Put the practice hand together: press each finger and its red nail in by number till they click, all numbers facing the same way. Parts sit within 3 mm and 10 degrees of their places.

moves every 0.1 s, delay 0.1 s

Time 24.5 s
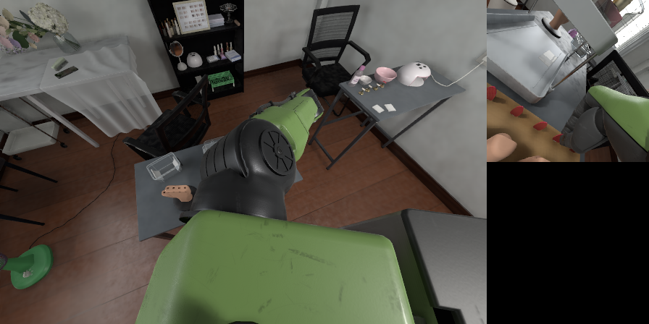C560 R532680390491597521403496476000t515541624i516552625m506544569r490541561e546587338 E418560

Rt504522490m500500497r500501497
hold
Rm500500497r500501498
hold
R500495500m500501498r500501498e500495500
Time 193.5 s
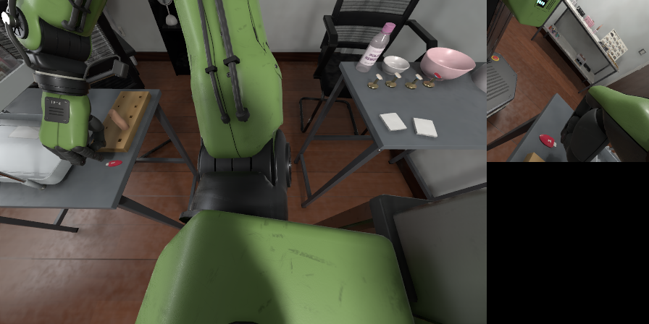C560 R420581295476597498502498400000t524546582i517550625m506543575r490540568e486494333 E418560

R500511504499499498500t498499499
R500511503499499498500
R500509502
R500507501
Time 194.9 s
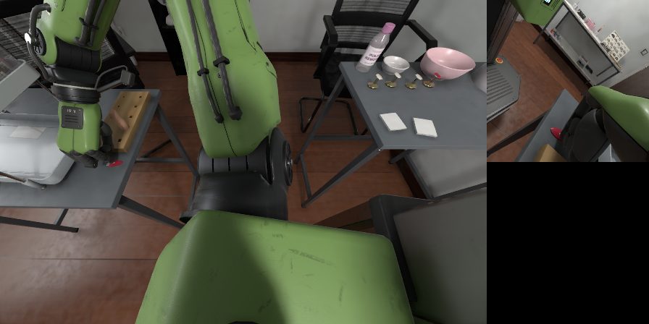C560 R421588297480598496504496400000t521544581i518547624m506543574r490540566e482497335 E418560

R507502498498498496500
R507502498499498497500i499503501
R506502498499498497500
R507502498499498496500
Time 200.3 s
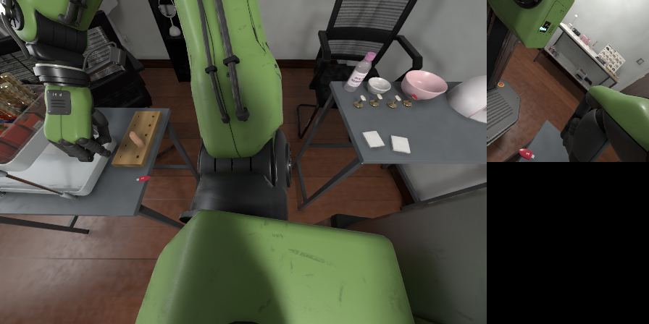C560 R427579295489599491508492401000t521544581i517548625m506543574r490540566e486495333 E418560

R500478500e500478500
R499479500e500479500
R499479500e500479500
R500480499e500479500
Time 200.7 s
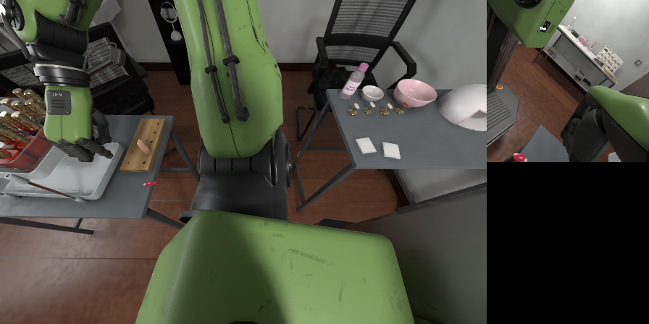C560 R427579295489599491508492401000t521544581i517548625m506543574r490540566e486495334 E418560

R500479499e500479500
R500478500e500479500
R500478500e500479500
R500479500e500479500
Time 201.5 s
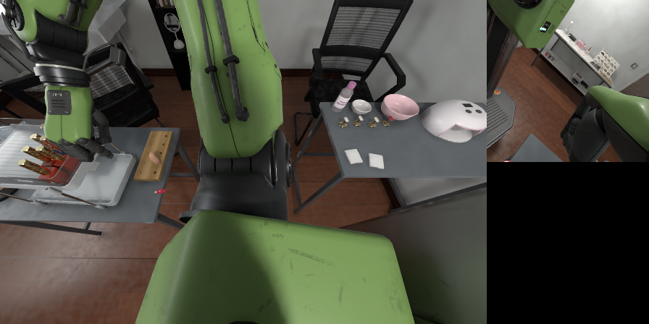C560 R427579295489599491508492401000t521544581i517548625m506543574r490540566e486495334 E418560

R499479500e500479500
R500480500e500480500
R500480500e500480500
R500479499e500479500
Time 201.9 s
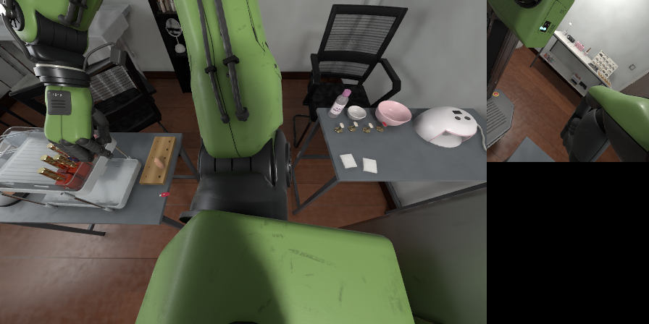C560 R427579295489599491508492401000t521544581i517548625m506543574r490540566e486495334 E418560

R500480499e499479501
R500483499e497480501
R500487500e497484501
R499491500e499490501
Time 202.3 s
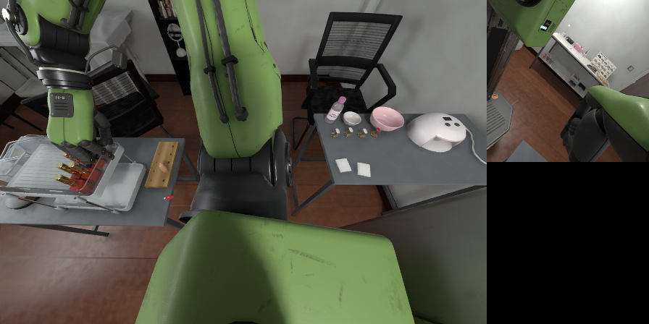C560 R427580295489599491508492401000t521544581i517548625m506543574r490540566e485496334 E418560

hold
R500498500
hold
hold
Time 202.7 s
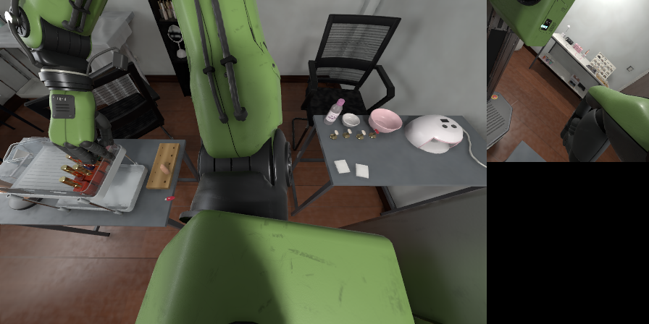C560 R427580295489599491508491401000t521544581i517548625m506543574r490540566e485495334 E418560

hold
Ri500501500
Rt499500511i498512503
Rt497488533i497531504
Rt494461543i496544502
Rt496449531i500541498
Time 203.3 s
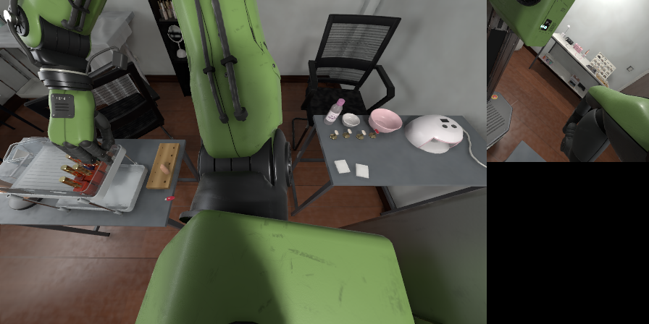C560 R427580295489599491508492401000t519540603i515566628m506543574r490540566e485495334 E418560

Rt497458511i500533495
Rt499477499i501519496
Rt499490498
hold
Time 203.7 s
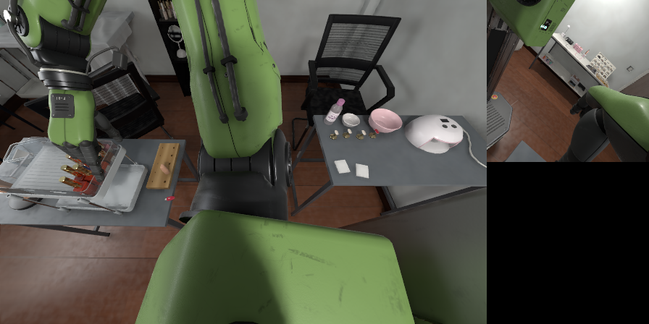C560 R427580295489599491508492401067t515491624i515604624m506543574r490540566e485495334 E418560

hold
hold
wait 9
R502504501496500499500t500506501i500488502
R503509503491501498500t500511501i500482502
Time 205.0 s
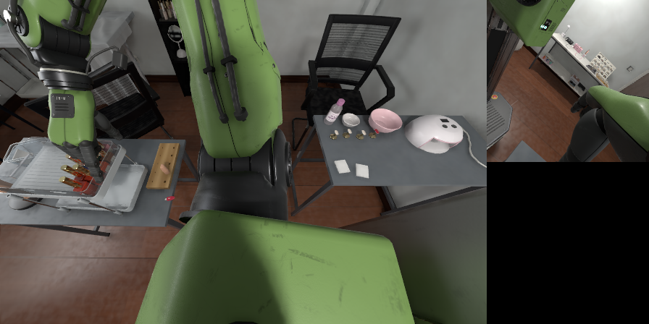C560 R427580295489599490508491401071t515488623i515605624m506543574r490540566e485495334 E418560

R505514506487502498500t500513501
R507518508484502498500t500513500i500489500
R509520508483503498500t500512500i500489500
R509520508483504498500t500512500i500489500
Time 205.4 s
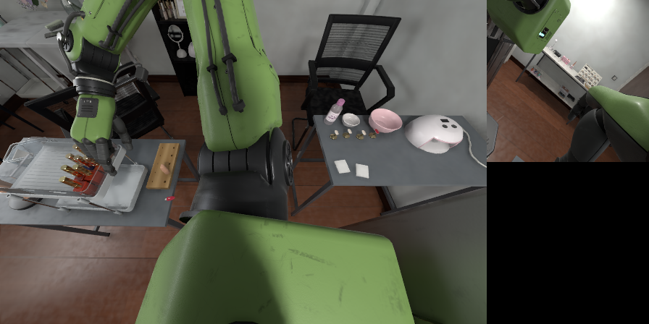C561 R430587297492595470505470405045t515504624i515586626m506543574r490540566e487507344 E418560

R510520508483505498500t500512500i500489500
R510520509483506499500t500511500i500488500
R510521509484506500500t500509500i500487500
R511522508484507501500t500509500i500491500
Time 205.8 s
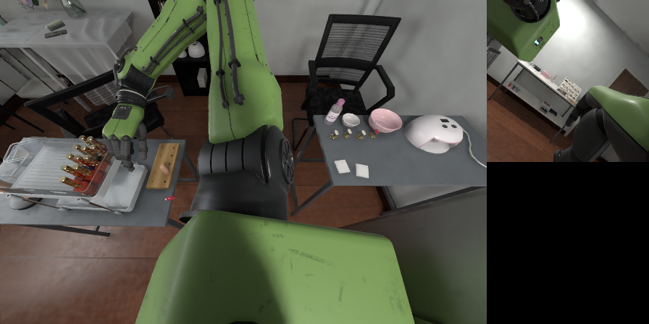C561 R434595300490584447497446416024t515518624i515571626m506543574r490540566e495528354 E418560

R512523508484508502500t500510500i500493500
R512523508485508502500t500507500i500498499
R512523508486509502500t501503499i501493498
R512523507486510503500t500502500i500499500
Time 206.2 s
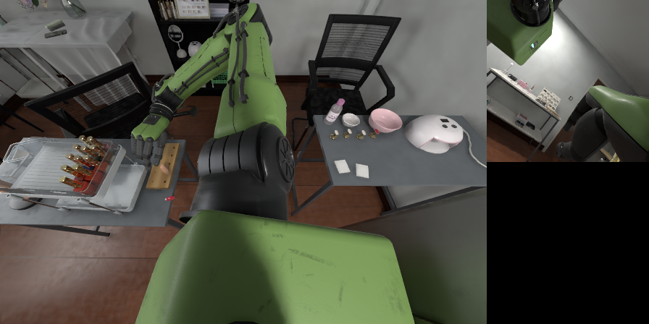C561 R438605303480569430490428431010t515528625i516563625m506543574r490540566e506549358 E418560

R513524506486511503500t500502500i500498500
R513524506487511503500t500508498i500495498m500500498r500500498
R513524505488512504500t500503500i500501500m500501500r501500500
R512525505489513504500t500503500i500498500r500501500
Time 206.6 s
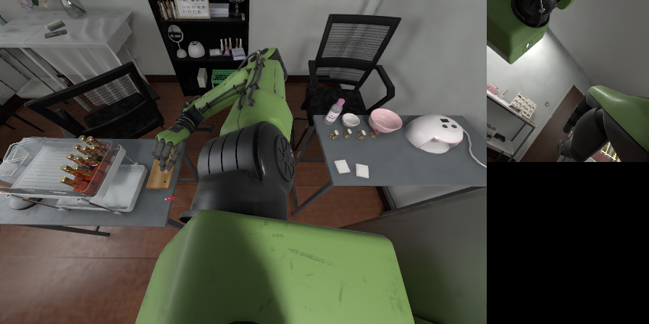C561 R443614305465552422484415450003t515533623i516558624m506543573r490540565e519569355 E418560

R512525504490513504500t501505499i501495499m500500498r500501498
R512525503490514504500t500499501i499502501m500500501r500500501
R511526502490514505500
R510526501491515505500m500500502
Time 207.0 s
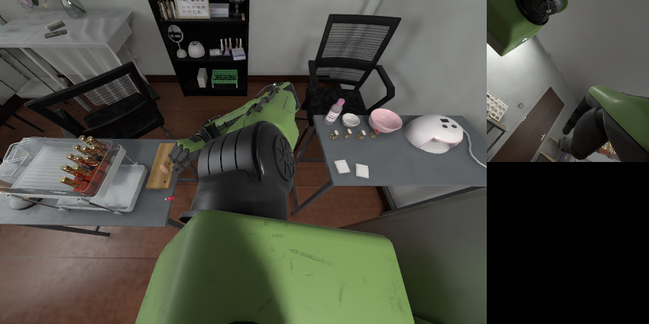C561 R448625307446536424481407469002t515534624i516558625m506544573r490540565e531586345 E418560

R509526500492515504500
R508527498492515504500
R507527497492515505500
R505528496493516505500
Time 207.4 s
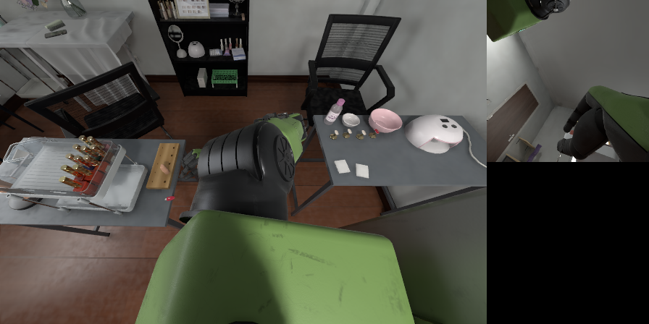C560 R451636307427523435483403485006t515532625i515561626m506544575r490540566e539602331 E418560

R503529494494516504500
R501529491494516504500
R497529489494516505500
R493529488494516505500
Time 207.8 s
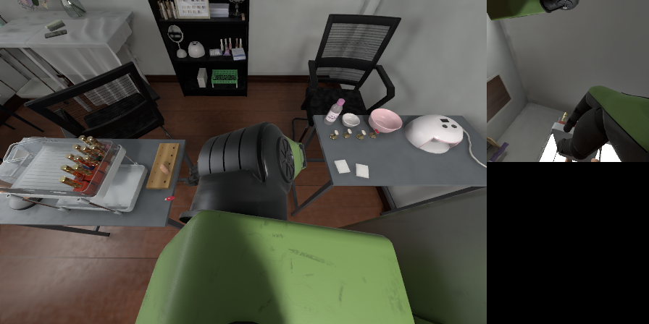C560 R452648305412511453489401499006t515532625i515561626m506544575r490540566e541616315 E418560

R487528486495516506500
R482526484496515506500
R481519485497512505500
R482512488498509504500
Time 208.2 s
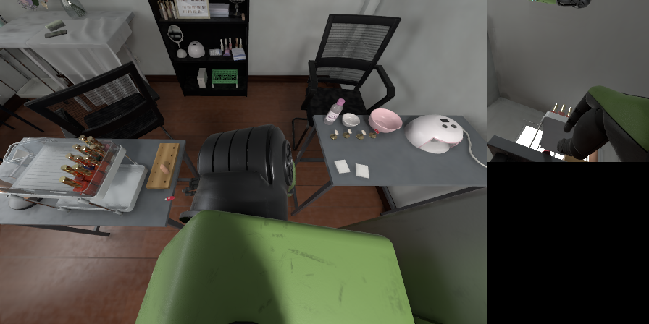C560 R445660299403499474499400508006t515532625i515561626m506544575r490540566e531628297 E418560

R489506494500505503500
hold
hold
hold
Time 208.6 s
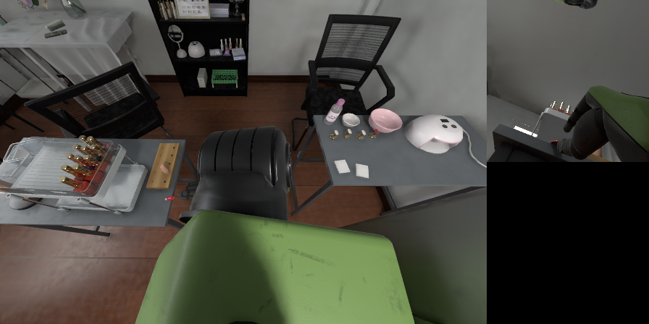C560 R441662297402495480503400508006t515532625i515561626m506544575r490540566e524632291 E418560

R495499499499500499500t500501500i500499500
R490499498499501499500
R488499497499501500500
R489500497499501500500
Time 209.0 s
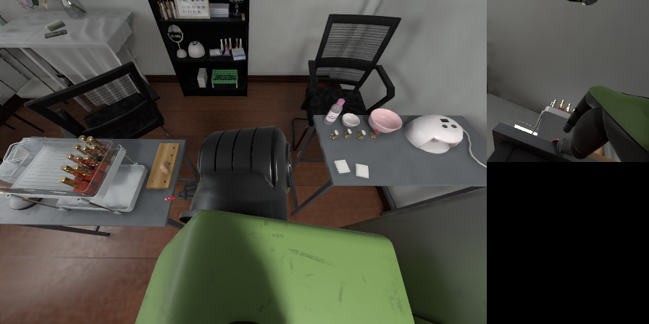C560 R439661297402496481502400509005t515532625i515561626m506544574r490540566e524632291 E418560

R490500498499501500500
R493500498
R495500498500501500500
R497500499
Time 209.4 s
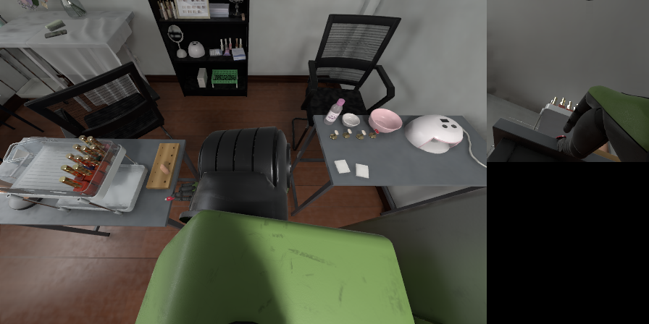C560 R435661296402496482503401511005t515533625i515560626m506544574r490540566e521633290 E418560

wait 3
R499500500t500500499
R498500499
hold
R499499500500500500500t500501500
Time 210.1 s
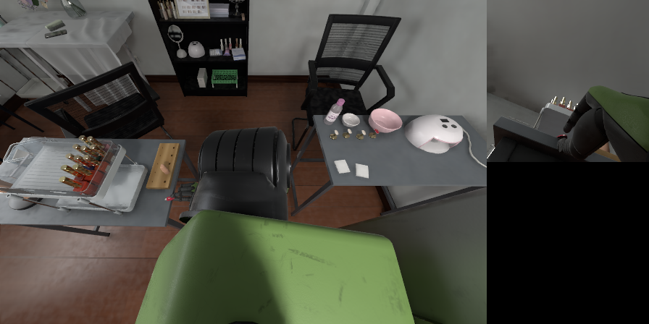C560 R434661296402496483503401510004t515533624i515560626m506544574r490540566e521633289 E418560

hold
R499500500t500501500
hold
hold
R500499500
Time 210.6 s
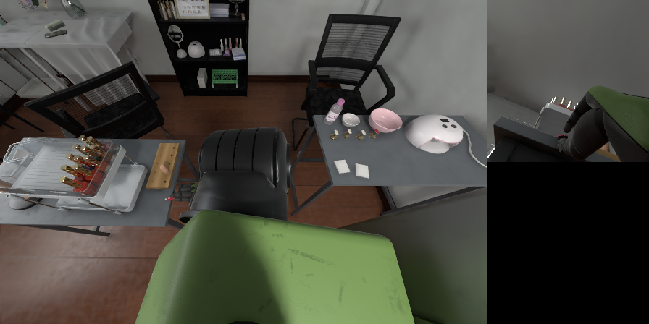C560 R434661296402496483502401510004t515533624i515560626m506544574r490540566e521633289 E418560

R501499500
hold
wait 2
Rt500504500i501494500
hold
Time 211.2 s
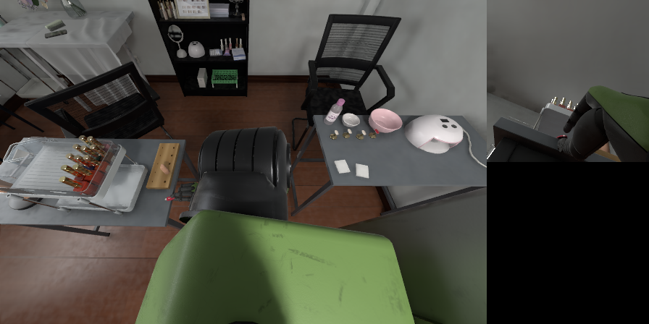C560 R434661296402496483503401510004t515533624i515560626m506544574r490540566e521633289 E418560

Ri501493500
Rt500504500i501494499
hold
Rt500502500i500498499
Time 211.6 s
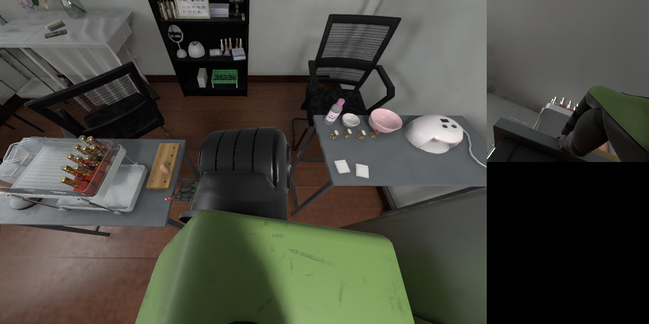C560 R434661296402496483503401510000t515537624i517553626m506544574r490540566e521633289 E418560

Rt501504498i501494498m500500499r500500499
Rt501509497i502488496m500500497r500500497
Ri502489496m500500498r500500498
Rt500502500i500497499m500500501r500500501
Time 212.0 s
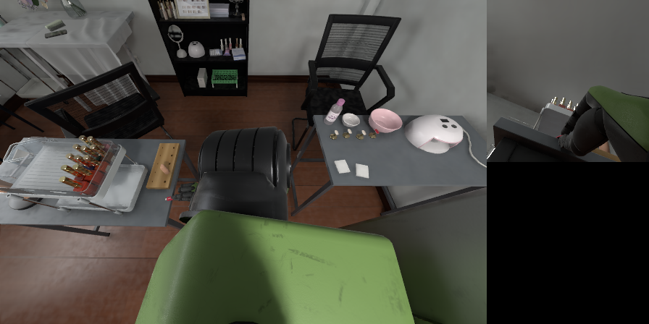C560 R434661296402496483503401510000t515538624i517551626m506544573r490540564e521633289 E418560

Rt500499500i499502500
Rt500497500i499504500
Rt500496500i500505500
Rt500496500i500505500
Rt500498500i499505500
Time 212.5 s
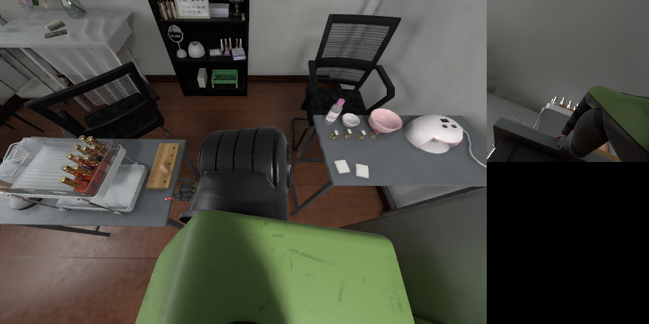C560 R434661296402496483503401510000t515536624i516555625m506544574r490540566e521633289 E418560

hold
hold
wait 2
R500500501
R500500502
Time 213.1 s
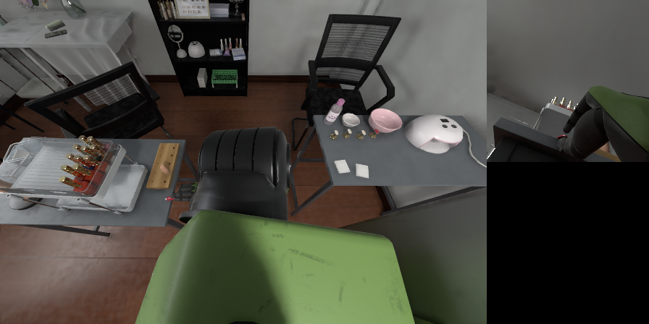C560 R434661296402496483503401510003t515534624i516559625m506544574r490540566e521633289 E418560

R499500501500500500500
hold
R500500500
hold
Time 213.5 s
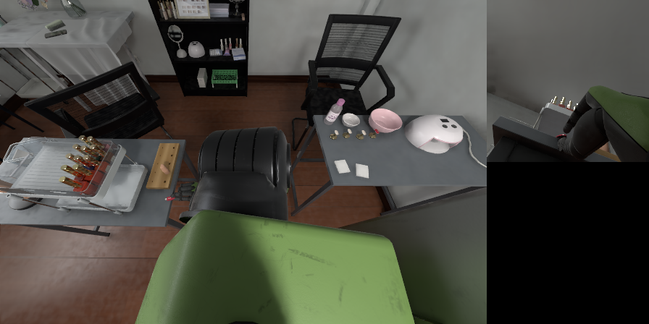C560 R434661296402496483503401510003t515534624i516559625m506544574r490540566e521633290 E418560

Rt500504500i501496500
R500499500t500505500
Ri501495500
Rt500504500i500495500
Rt500504500i500495500
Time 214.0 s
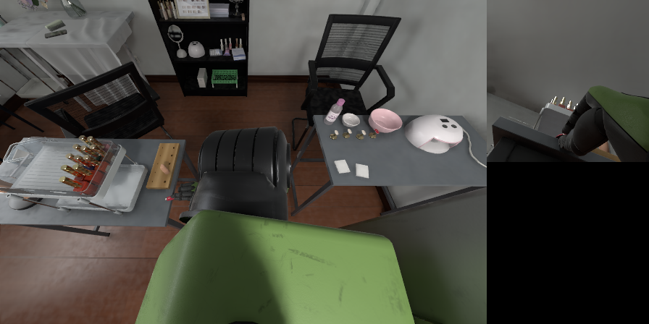C560 R434661296402496483503401510000t515538624i517555626m506544574r490540566e521633290 E418560

Rt500504500i500497500
Rt500504498i501495498
Rt501509496i502489495m500500497r500500497
Rt502514494i503485493
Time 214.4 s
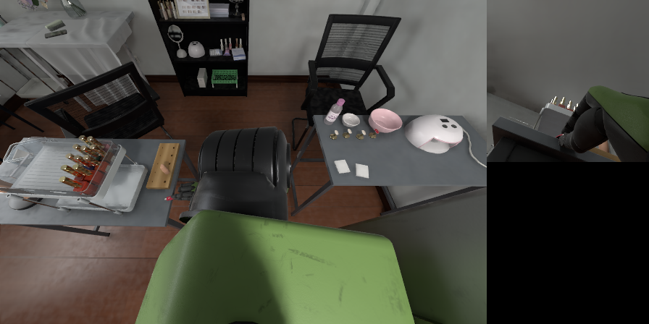C560 R434661296402496483503401510000t515539624i516553626m506544574r490540566e521633290 E418560

Ri502487495m500500497r500500497
Rm500500497r500500497
Rt501513495i502487495m500500497r500500497
Rm500500497r500500497
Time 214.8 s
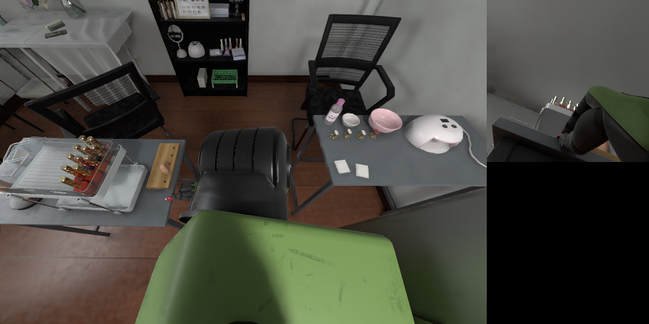C560 R434661296402496483503401510000t515540624i516552625m506544570r490540562e521633290 E418560

hold
Rm500500497r500501497
hold
hold
R500498500500499500500m500500497r500501498
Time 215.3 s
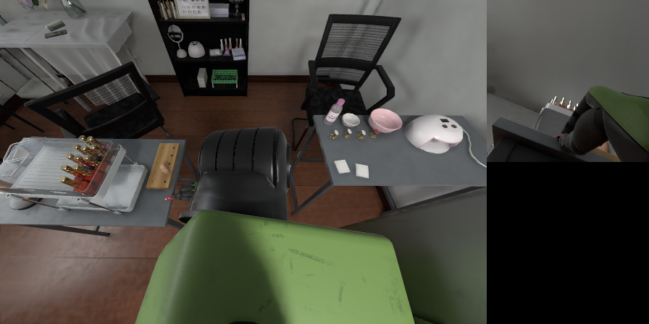C560 R434661296402496483503401510000t515540624i517552625m506544566r490541558e521633290 E418560

R501497501
R501495501501499500500
R501492500m500501499r499501499
R499490499501499500500
